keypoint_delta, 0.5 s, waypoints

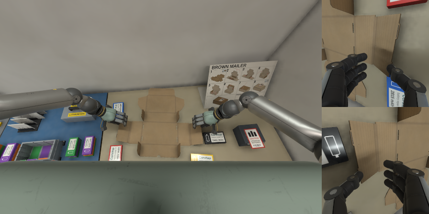R 228 742 303, -44 90 1, -90 -44 4, 43, tips 0 -35 147, 23 26 147, 0 26 147, -23 26 147. L -241 741 320, 46 89 -1, -89 46 3, 41, tips 0 33 146, 23 -25 147, 0 -25 147, -23 -25 147. Base. Head 0 60. Camera 813, 0 87 50, 100 0 0

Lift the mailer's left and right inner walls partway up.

R478484501475489500516506498t500522495i500500500m500500500r500500500 L524484500524489499487506499t500479495i500500500m500500500r500500500 B500500500
